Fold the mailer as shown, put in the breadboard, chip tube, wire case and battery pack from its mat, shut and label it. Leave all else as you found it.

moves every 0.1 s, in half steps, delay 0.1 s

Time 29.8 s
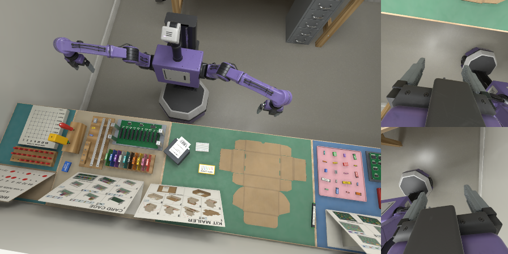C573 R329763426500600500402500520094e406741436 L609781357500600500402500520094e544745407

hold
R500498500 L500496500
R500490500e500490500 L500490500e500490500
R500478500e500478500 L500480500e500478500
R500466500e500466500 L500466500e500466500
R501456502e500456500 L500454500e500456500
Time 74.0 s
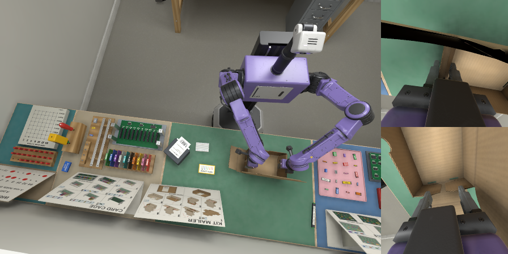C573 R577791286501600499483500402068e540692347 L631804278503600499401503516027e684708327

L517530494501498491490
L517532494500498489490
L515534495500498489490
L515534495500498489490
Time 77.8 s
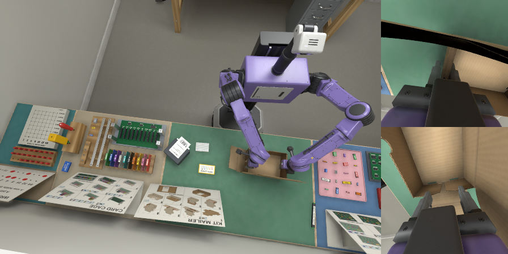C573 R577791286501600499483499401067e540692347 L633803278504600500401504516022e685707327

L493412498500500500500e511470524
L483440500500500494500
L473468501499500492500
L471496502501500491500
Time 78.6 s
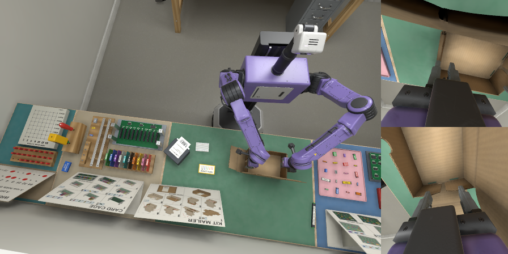C573 R577791286501600499483499401067e540692347 L628789279507600499401507515022e682702331

L499534498
L501532497
L501530497
hold
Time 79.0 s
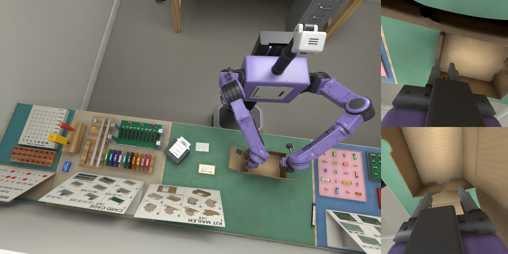C573 R577791286501600499483499401067e540692347 L627791279508600498401508515022e680702330

hold
L501522497
L501514497
hold
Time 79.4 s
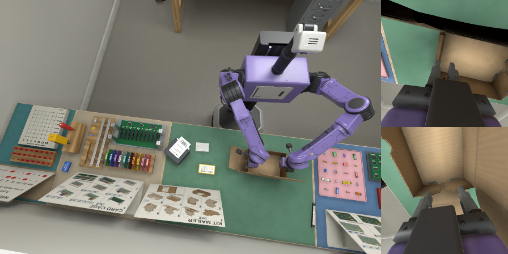C573 R577791286501600499483500401067e540692346 L627791279508600497402509515022e680702330

R499516498 L499514498
hold
hold
R499492498501500502497
R499466496
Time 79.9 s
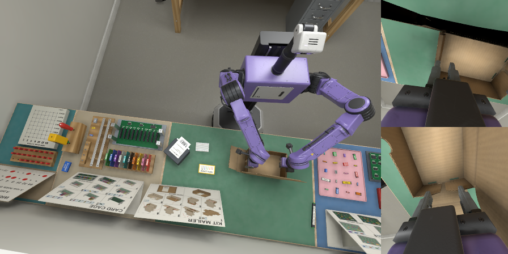C573 R577791286501600499483500401066e540692347 L627791279508600498401508515022e680702330

R496426495
R492394495502508499495
R480398499503530497500
R467418503504554494500
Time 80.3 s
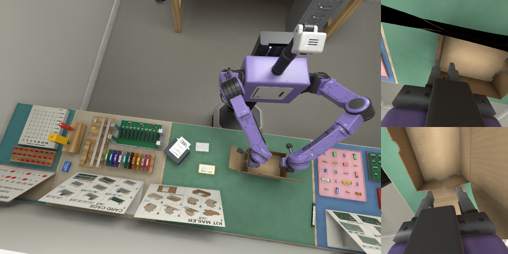C573 R577782286500600500482500402058e539689351 L627791279508600498401508515022e680702330

R455446506505572492500
R452468509507580491500
R450482508507584491500
R451488507508584493500
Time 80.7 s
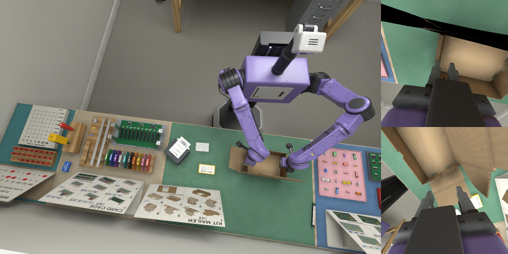C573 R570771287505600501450503414058e537684358 L627791279508600498401508515022e680702330

R451490507508584493500
R452490509508584493500
R451490507507584491500
R450492508505584492500
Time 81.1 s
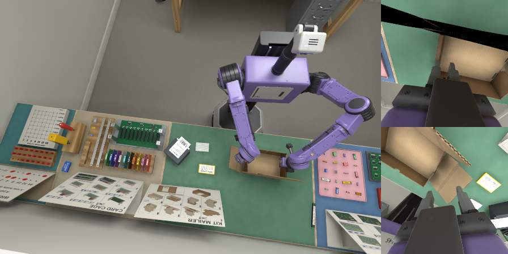C573 R563768289510599502416509446058e536682362 L627791279508600498401508515022e680702330

R445496507505584492500
R439504507505582492500
R427526509506568494500
R417550511504554494500
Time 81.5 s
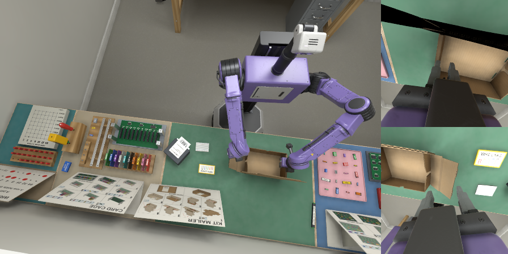C573 R554767291515599498402515491058e536679367 L627791279508600498401508515022e680702330

R423558511503532497500
R439554507
R463536503
hold
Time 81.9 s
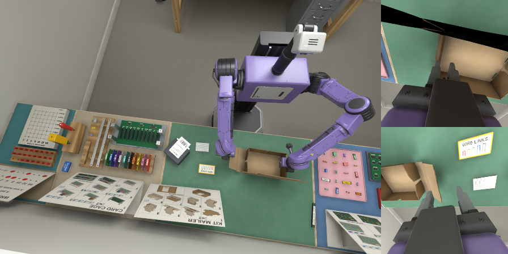C573 R542775293518598496403518515058e532680368 L627791279508600498401508515022e680702330

hold
R499504498
hold
hold
R495538498502502499500
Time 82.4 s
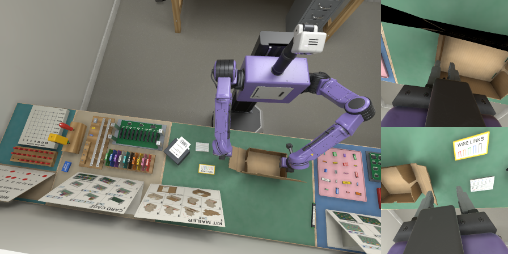C573 R539777294517598497403518515058e531680367 L627791279508600498401508515022e680702330

R492570501
R496584499
R504570499
R518538496
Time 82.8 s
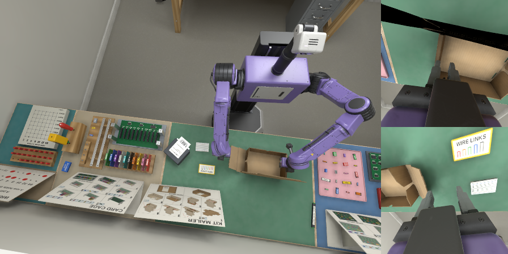C573 R539785294517598497403518516058e530683363 L627791279508600498401508515022e680702330

R530508494
R549476489
R569454486
R587446481
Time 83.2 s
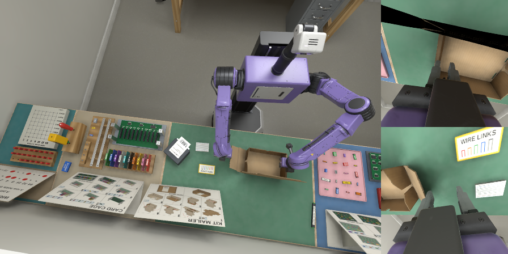C573 R543788293517598497403518516058e532683361 L627791279508600498401508515022e680702330

R598448482
R605460479
R608472480
R599490481501500496500
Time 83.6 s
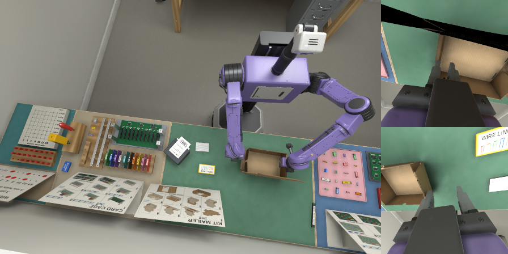C573 R557780291517598497403517516058e540681362 L627791279508600498401508515022e680702330

R588508483501500491500
R576524485499500485500
R567538486497500480500
R563550486496500476500
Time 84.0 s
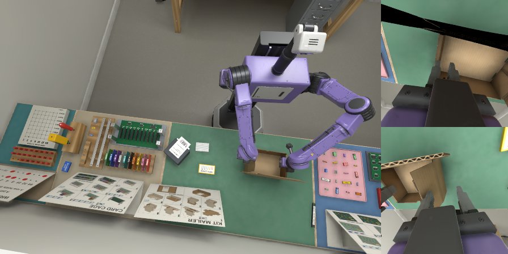C573 R572779288520598497404521516058e546682360 L627791279508600498401508515022e680702330

R559558487497500475500
R547556489498500490500
R533552492503500508500
R519550495503500520500
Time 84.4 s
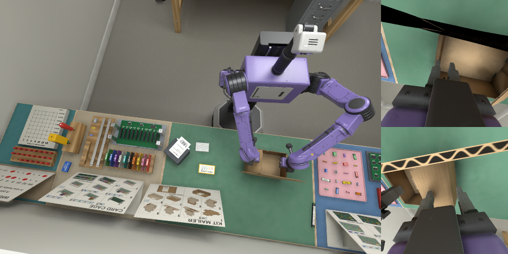C573 R582788287532595495407532516058e543686353 L627791279508600498401508515022e680702330

R508552497504500524497
R497550497505500530500
R489548498507500538489e578524487
R483548500509500542500e573528484
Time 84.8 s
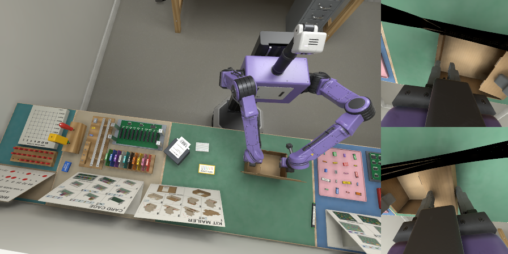C573 R584795286520598497403520517055e554689350 L627791279508600498401508515022e680702330

R483548500508500540493e557530481
R477542502505500530500e536526483
R477536502504500522490e518520485
R477524502e500512489
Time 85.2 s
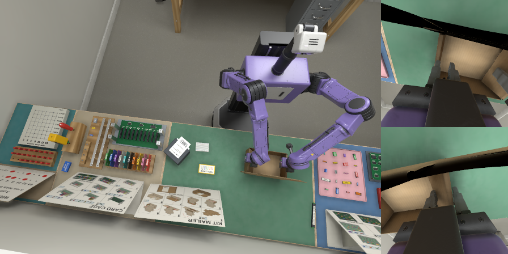C573 R581802287499600500401499517040e564693348 L628791279508600498401508515022e680702330

R481514500502500506495e490506491
R481514500e485504493
R483514500501500504490e488504491
R485514501502500506490
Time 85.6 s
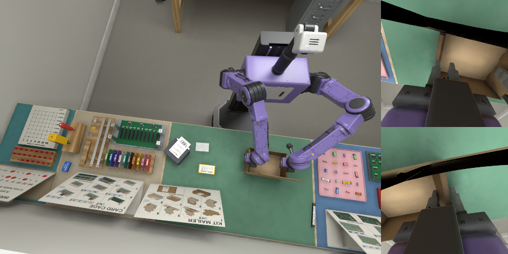C573 R579803287495600501402495517030e562694347 L628791279507600498401508515022e680702330

R487512500502500506490
R487510500503500508490
R489510500503500508490
R489508500503500508490
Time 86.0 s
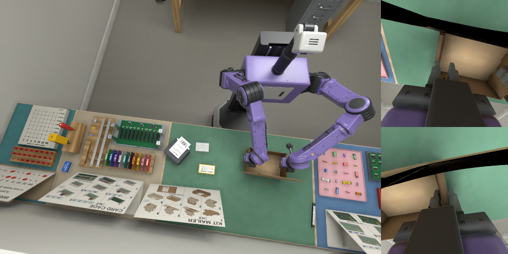C573 R579803287497600500402497517022e560694346 L627791279508600498401508515022e680702330

R491506499503500508490
R493506498503500509490
R493506498503500509491
R495506498503500508492
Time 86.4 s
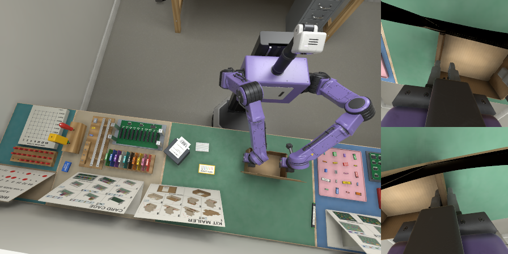C573 R578803287497600500402497517016e559693346 L627791279508600498401508515022e680702330

R495506498503500508492
R497506499503500508493
hold
hold
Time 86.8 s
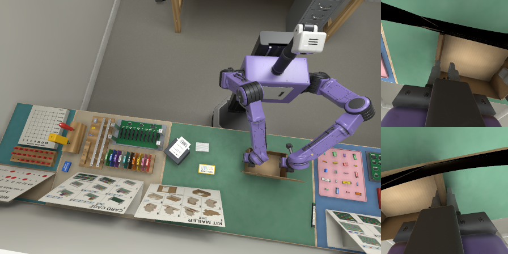C573 R578803287496600501402496517014e560693346 L627791279508600498401508515022e680702330

hold
R497510499
R497514499
R497518499
R497522499502500506504
R497524499
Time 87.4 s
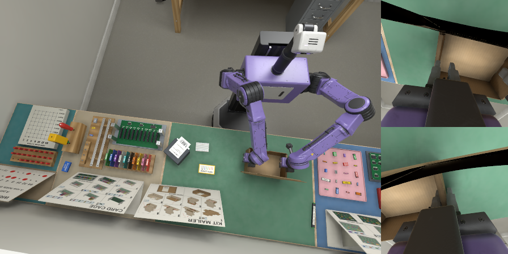C573 R578803287495600501402495517015e560694346 L627791279508600498401508515022e680702330

R497526499
R497528499
R497526499503500503510
R499518498502500499507
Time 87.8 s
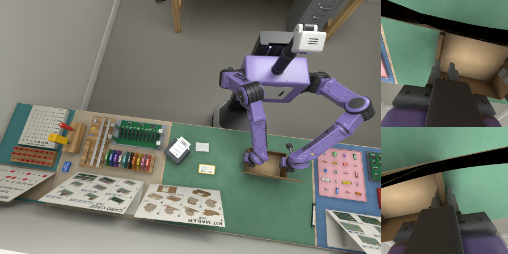C573 R578805288494600501402494517025e561694346 L627791279508600497401508515022e680702330

R501486496500500494500
R499446496498500490500
R499414496498500490500 L499512498
R501404496 L499502498
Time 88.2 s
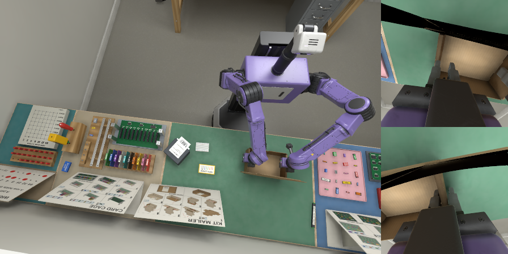C573 R578802287498600501401498517023e559693346 L627791279508600498401508515022e680702330

R505410496500500500500 L499492498
R516438496502500506500 L501486497501502502500
R526466495503500509500 L502484499
R528496496503500509500e527510492 L501490502501502502500
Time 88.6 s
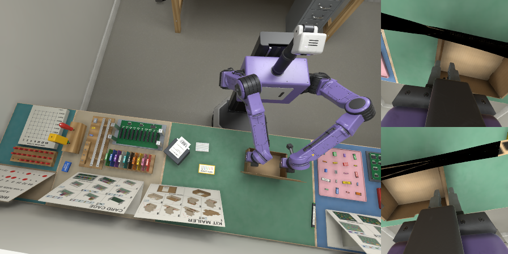C573 R579788287498600501401498517023e557688353 L627790278507600499401508515022e680701331

R525514497501500508500e518516485 L501500502
R516528498e506516481 L500516500
R508532497e500516481 L499526498e502514489
R502534499e498514482 L500530500e502516487
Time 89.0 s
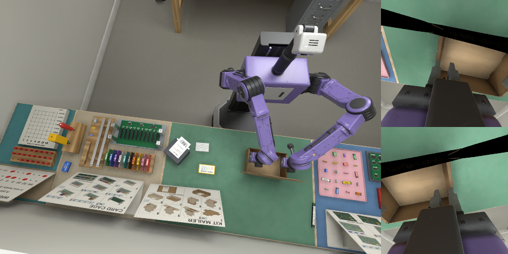C573 R583790286493600501402493517023e560689351 L628790278507600499402507516022e681701331

R500536500 L500530500
R500536500502500499500 L502532499
R500536500 L502532499
R500536500 L502532499
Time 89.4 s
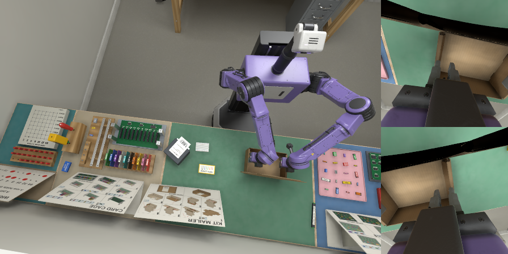C573 R583791286492600500402492517023e560690349 L627791278507600497402508516022e681702330

R500534500 L502530499
R500526500 L502522499
R502518499 L500516500
L500514500
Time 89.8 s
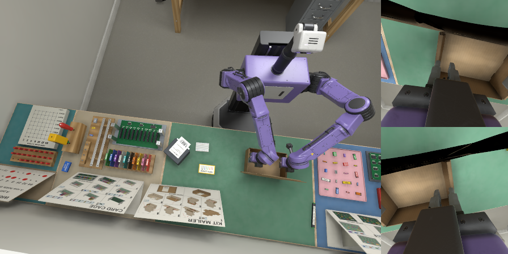C573 R583791286492600501402491517023e560691349 L627791278508600497402508516022e680702330

R502518499
hold
hold
R500504500501500496500
R496492501500500494500
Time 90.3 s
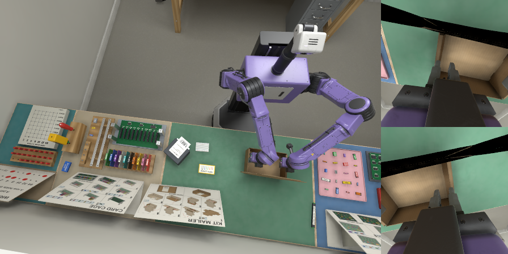C573 R583791286492600501402492517023e560691350 L627791278507600498402508516022e680702330

R484486504500500489500
R470486505500500487512
R469498503
R479518501
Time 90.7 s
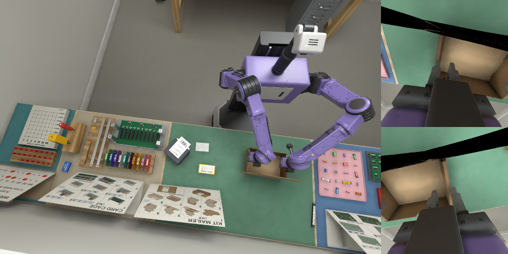C573 R580789287497600501401497517034e556689351 L627791278507600498402508516022e680702330

R491548499500500500500
R496574499501500504500
R496588499501500508500
R496588499501500508500
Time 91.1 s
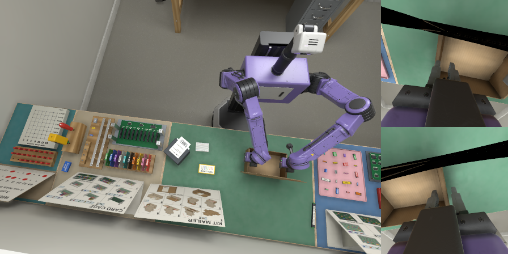C573 R578796287497600501401497517034e555690349 L627791278507600498402508516022e680702330

R496568499501500508500
R497544499499500504494
R499524498
R499512498500500500469
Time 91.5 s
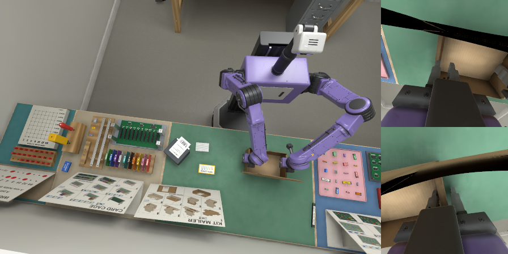C573 R577807287493600501402493517028e559695344 L627791278508600498402508516022e680702330

R499506498
R499504498
R499502498
R499500498
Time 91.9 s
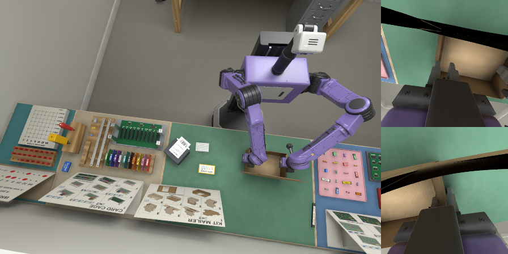C573 R578807287495600501402495517014e559695344 L627791278508600498402508516022e680702330

hold
R499498498
hold
hold
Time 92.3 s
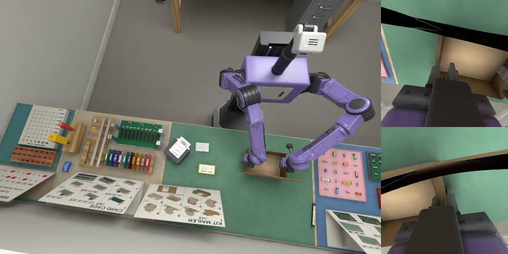C573 R578806287495600501402495517014e558695344 L627791278508600498402508516022e680702330

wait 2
R497508499
R497512499
R497516499
R497516499503500508505
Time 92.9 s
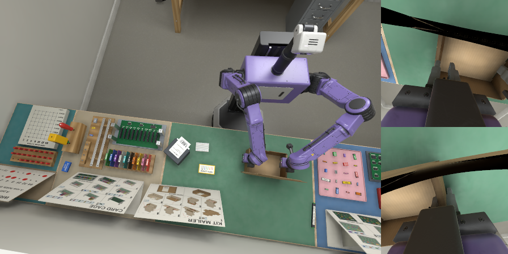C573 R578806287496600501402496517014e558695344 L627791278508600498402508516022e680702330

R497514499
R497516499
R497518499
R497520499
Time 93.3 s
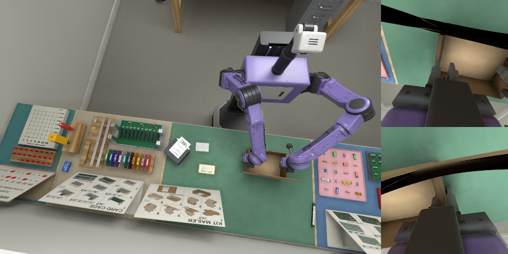C573 R577807287495600501402495517015e559696344 L627791278507600498402508516022e680702330

hold
hold
hold
hold
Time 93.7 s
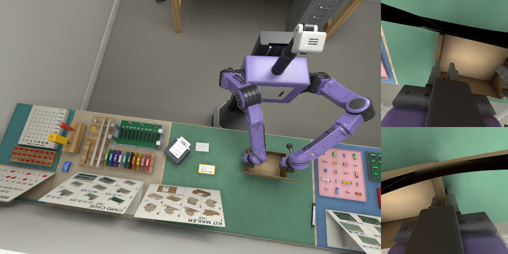C573 R577807287495600501402495517015e559696344 L627791278507600498402508516022e680702330

hold
hold
R497520499
R497520499501500504510
